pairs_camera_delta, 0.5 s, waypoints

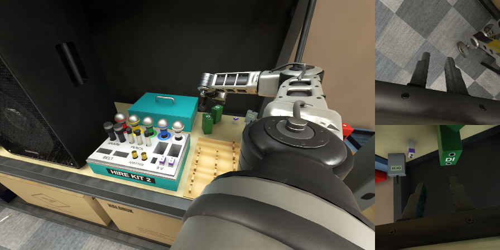R 162 -124 738, 43 18 88, -85 -26 46, 39. L -410 426 -93, -7 63 78, 97 -15 20, 26. Base. Head -58 37. Camera 1338, 0 -80 -60

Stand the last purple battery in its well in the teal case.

R: position x=+107 y=+64 z=+88 rotation rx=+2.1 ry=+15.4 rz=+15.5 | L: position x=+0 y=+0 z=+0 rotation rx=+0.0 ry=+0.1 rz=-0.1 | base forward=+0 left=+0 turn_left=+0.0 | head pan=+0.1 tilt=+0.0
